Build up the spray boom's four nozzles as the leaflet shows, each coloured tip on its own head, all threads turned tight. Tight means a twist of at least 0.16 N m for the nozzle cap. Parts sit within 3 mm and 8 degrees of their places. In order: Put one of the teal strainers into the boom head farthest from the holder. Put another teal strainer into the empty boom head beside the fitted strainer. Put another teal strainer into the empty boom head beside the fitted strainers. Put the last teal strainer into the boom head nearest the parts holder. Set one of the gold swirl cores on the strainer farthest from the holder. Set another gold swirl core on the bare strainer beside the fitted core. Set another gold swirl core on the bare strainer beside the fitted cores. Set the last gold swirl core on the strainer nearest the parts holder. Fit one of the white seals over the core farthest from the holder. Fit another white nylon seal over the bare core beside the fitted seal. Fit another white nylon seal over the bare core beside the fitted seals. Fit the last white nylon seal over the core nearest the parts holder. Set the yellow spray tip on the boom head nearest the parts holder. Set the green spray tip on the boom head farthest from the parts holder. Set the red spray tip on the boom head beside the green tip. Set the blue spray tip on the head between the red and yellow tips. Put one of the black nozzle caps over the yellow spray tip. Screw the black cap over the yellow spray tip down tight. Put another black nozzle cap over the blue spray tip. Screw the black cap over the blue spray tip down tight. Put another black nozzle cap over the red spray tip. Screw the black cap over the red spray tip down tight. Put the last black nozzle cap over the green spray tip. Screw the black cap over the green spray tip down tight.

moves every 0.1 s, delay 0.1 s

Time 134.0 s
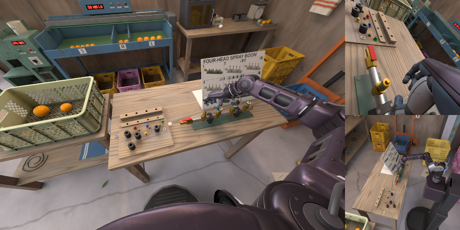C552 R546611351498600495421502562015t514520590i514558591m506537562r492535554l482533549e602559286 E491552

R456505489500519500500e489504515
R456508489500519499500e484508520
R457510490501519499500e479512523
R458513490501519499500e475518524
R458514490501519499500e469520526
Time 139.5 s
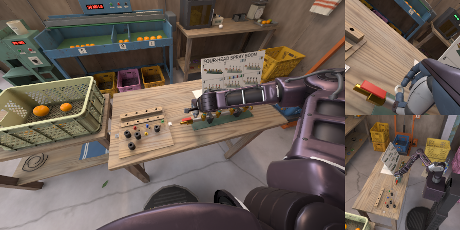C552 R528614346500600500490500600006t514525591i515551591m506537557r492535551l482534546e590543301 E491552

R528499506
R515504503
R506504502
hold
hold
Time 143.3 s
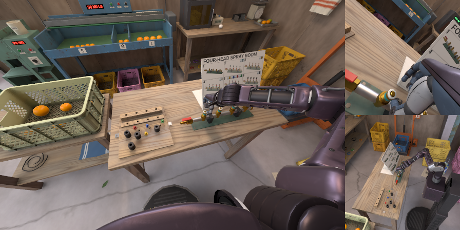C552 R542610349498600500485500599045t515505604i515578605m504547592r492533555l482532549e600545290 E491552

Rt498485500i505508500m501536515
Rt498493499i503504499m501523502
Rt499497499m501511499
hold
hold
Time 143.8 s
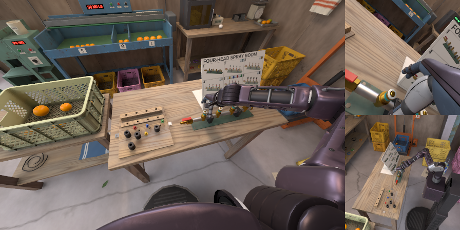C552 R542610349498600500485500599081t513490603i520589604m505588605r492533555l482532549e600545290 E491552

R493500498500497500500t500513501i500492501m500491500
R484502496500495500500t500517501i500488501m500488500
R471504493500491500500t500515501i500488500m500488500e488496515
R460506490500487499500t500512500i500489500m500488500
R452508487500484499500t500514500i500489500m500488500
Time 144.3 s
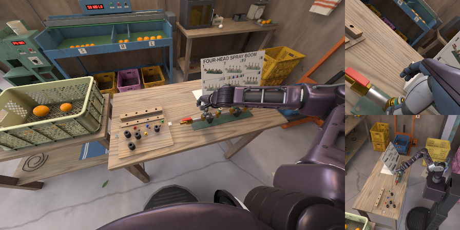C552 R534612347498600500475500597058t513506605i520576605m505577605r492533555l482532549e597545294 E491552

R447509486500483500500t500513500i500488500m500488500
R446508485500482500500t500510500i500488500m500488500e470502527
R445508485500482500500t500503500i500493500m500490500e467501527
R445508486500482500500t500503500i500494500m500495500e463503526
R445509486500482500500t500501500i500498500m500499500e462505524
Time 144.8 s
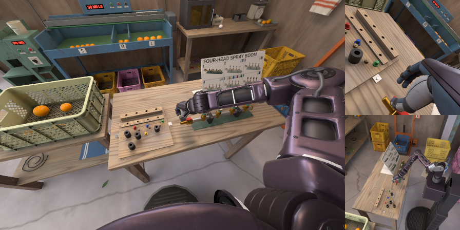C552 R504617339500600499443501582026t513520605i520559606m505558605r492533555l482532549e578545310 E491552

R445509485501482500500t500505499i500496499m500498499r500501499l501501499e459506522
R445508485501482500500t500502499i500498499r500500501l501500500e456504520
R445508486500482500500t500504499i500497499m500497499r500500499l500500499e454503517
R447509486500482500500t500501500i500500501m500500501r500500501l500500501e456505513
R452510487500484501500t500503500i500499500m500499500r500500499l500500499e459506510
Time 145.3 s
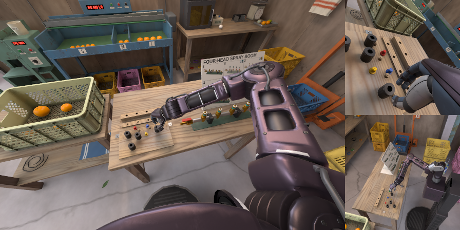C552 R476622332501600499420501560019t513524604i520555605m505556605r492534555l482533549e555547320 E491552

R459509488501486501500t500498501i500501501m500501501r500500501l500500501
R472510492501489500500i500501500
R484511495500493500500
R493506498t500498500
Rt500499500
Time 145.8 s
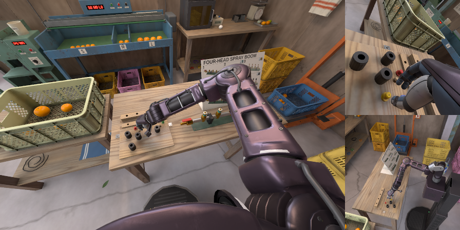C552 R463628329500600500411501545021t513523605i520556605m505557606r492534555l482533550e543551322 E491552

hold
hold
hold
R500504499
R501509499
R501513499
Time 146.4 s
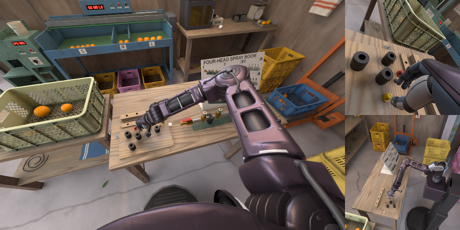C552 R463629329500600500411500545022t513522605i520556605m505557606r492534555l482533550e543552322 E491552

R500515498
R499514499
R499512499
R499508499
R500505499t500505500i500495500m500494500
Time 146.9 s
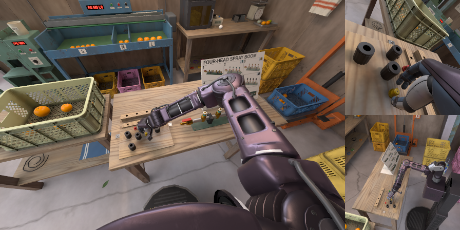C552 R463636328500600500411500545022t513522605i520556605m505557606r492534555l482533550e542559322 E491552

hold
R499500499500499500500t500505500i500495500m500494500
Rt500505500i500495500m500494500
Rt500505500i500495500m500494500
Rt500505500i500495500m500494500
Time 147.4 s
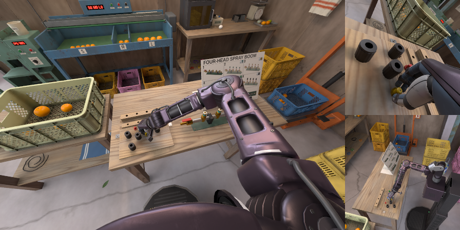C552 R463637328500600499410500545010t513528605i520550605m505550606r492534555l482533550e542560321 E491552

Rt500502499i500498499m500498499
Rt500507498i499498499m500497498r500500499
Rt501512496i499496498m500495497r500500497l501500498
R500499499t501512496
R500492499t501512496i499494498m499494497
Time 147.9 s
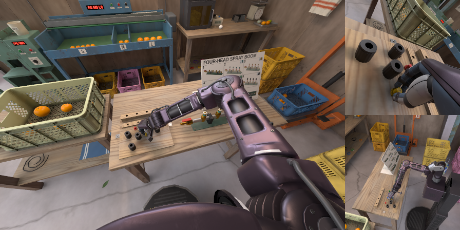C552 R463637328500600499410500545006t513529605i520548605m506547606r492534554l482533549e542560321 E491552

R500483499r500500498l500500498
R500473500r500500498
R504468500r500500498l500500498e506470501
R518469504r500500498l500501498
R534474508
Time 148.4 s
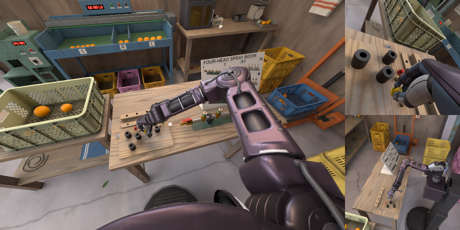C552 R464628329500600499410500545004t513531604i521548605m505546605r492534551l482533546e544552322 E491552

R546481511r500500498l500501498
R552486512
R554488513e549485482
R555488513i498493498r499501499l500501499e550493478
R554489513e549500475
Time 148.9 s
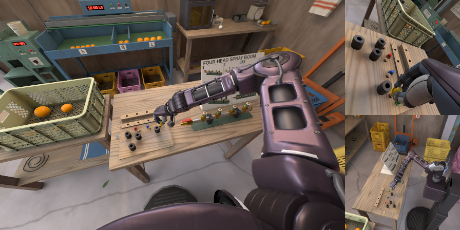C552 R490617336500600500411500545004t513531604i521548605m505546605r492534548l482534544e571540314 E491552

R554489513e550506471
R554489513e546511469
R554489513500500499500t500507498i499495498m500497499r500501499e539509469
R554489513e534506469
R553489513t500509498i499494498r500501500e528505471
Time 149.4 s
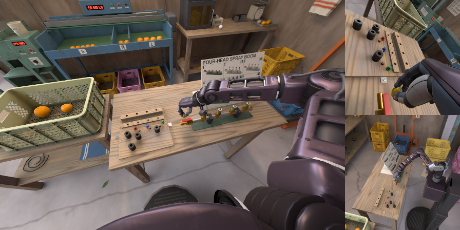C552 R516612342500600499411500545004t513530604i520548606m505546605r491535548l482535543e590543301 E491552

R549492512t500508497i499495498e522505475
R541496510e516505480
R529501507t501509497i498494498
R516505504
R507504502
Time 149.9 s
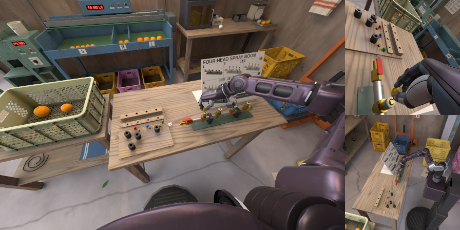C552 R540608348500600500411500545004t512530604i520548605m505546606r491535548l482535543e600545290 E491552

R501502500
R499500499
hold
R499500499
R499502499501500501500
R500504499501501502500
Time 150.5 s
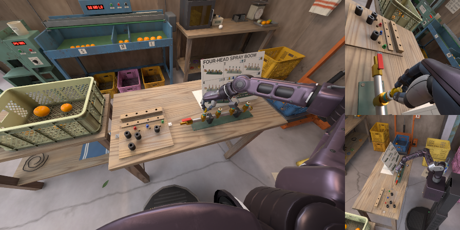C552 R542610349500600499411500545005t512530604i520548606m505546606r491535548l482535543e601546290 E491552

R500505499
R499506499
R499505499
R500503499
hold
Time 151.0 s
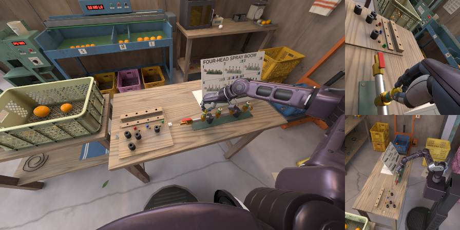C552 R542612349498600500411498546005t512530604i520548606m505546606r491535548l482535543e601547289 E491552

R499501499
R499501500
hold
Rt501510497i499493498m500496498
Rt501511497r500501499
